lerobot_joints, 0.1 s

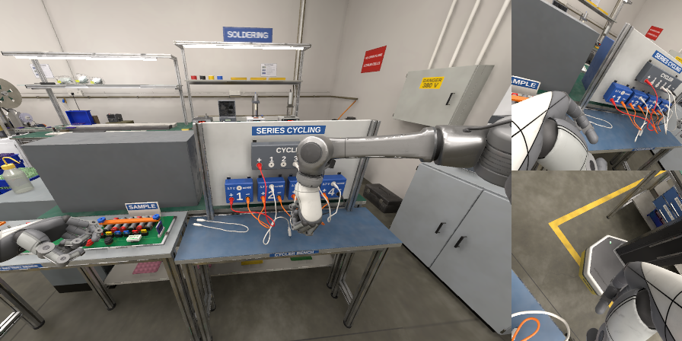R joints 101 66 -94 103 -62 77 35, 543 -163 967, 47 27 -84, -84 -16 -52, 11, tips 17 32 122, 18 71 123, 7 47 80, -11 43 72. L joints 3 53 30 110 -73 81 -144, 441 339 1022, -11 -88 -47, -99 8 9, 11, tips 17 -31 122, 18 -70 123, 7 -47 80, -11 -43 71. Torso joints 610. Base. Camera 146 -6 1340, 90 -7 -44, -8 -100 0
{"right_j1.pos": 100.7, "right_j2.pos": 65.5, "right_j3.pos": -94.5, "right_j4.pos": 103.3, "right_j5.pos": -62.0, "right_j6.pos": 76.9, "right_j7.pos": 35.2, "right_grip.pos": 10, "right_thumb_x.pos": 16.6, "right_thumb_y.pos": 32.0, "right_thumb_z.pos": 121.9, "right_index_x.pos": 17.8, "right_index_y.pos": 70.5, "right_index_z.pos": 123.5, "right_middle_x.pos": 6.9, "right_middle_y.pos": 47.0, "right_middle_z.pos": 80.0, "right_ring_x.pos": -10.6, "right_ring_y.pos": 43.2, "right_ring_z.pos": 71.5, "left_j1.pos": 2.9, "left_j2.pos": 53.5, "left_j3.pos": 29.5, "left_j4.pos": 110.5, "left_j5.pos": -72.5, "left_j6.pos": 81.2, "left_j7.pos": -144.1, "left_grip.pos": 10, "left_thumb_x.pos": 16.6, "left_thumb_y.pos": -31.5, "left_thumb_z.pos": 121.9, "left_index_x.pos": 17.8, "left_index_y.pos": -70.3, "left_index_z.pos": 123.4, "left_middle_x.pos": 6.8, "left_middle_y.pos": -46.7, "left_middle_z.pos": 80.4, "left_ring_x.pos": -10.8, "left_ring_y.pos": -43.3, "left_ring_z.pos": 71.2, "t1.pos": 610.1, "forward.pos": 0.0, "left.pos": 0.0, "turn_left.pos": 0.0}

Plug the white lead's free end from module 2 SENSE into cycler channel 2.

{"right_j1.pos": 96.2, "right_j2.pos": 69.2, "right_j3.pos": -93.8, "right_j4.pos": 107.9, "right_j5.pos": -61.6, "right_j6.pos": 68.6, "right_j7.pos": 40.3, "right_grip.pos": 10, "right_thumb_x.pos": 16.6, "right_thumb_y.pos": 31.4, "right_thumb_z.pos": 122.0, "right_index_x.pos": 17.9, "right_index_y.pos": 70.3, "right_index_z.pos": 123.5, "right_middle_x.pos": 6.8, "right_middle_y.pos": 47.3, "right_middle_z.pos": 80.0, "right_ring_x.pos": -10.6, "right_ring_y.pos": 43.4, "right_ring_z.pos": 71.1, "left_j1.pos": 2.9, "left_j2.pos": 53.5, "left_j3.pos": 29.5, "left_j4.pos": 110.5, "left_j5.pos": -72.6, "left_j6.pos": 81.2, "left_j7.pos": -144.1, "left_grip.pos": 10, "left_thumb_x.pos": 16.4, "left_thumb_y.pos": -31.6, "left_thumb_z.pos": 121.7, "left_index_x.pos": 17.6, "left_index_y.pos": -70.0, "left_index_z.pos": 123.2, "left_middle_x.pos": 6.8, "left_middle_y.pos": -46.8, "left_middle_z.pos": 80.7, "left_ring_x.pos": -10.8, "left_ring_y.pos": -43.2, "left_ring_z.pos": 71.3, "t1.pos": 610.1, "forward.pos": 0.1, "left.pos": 0.0, "turn_left.pos": 0.0}
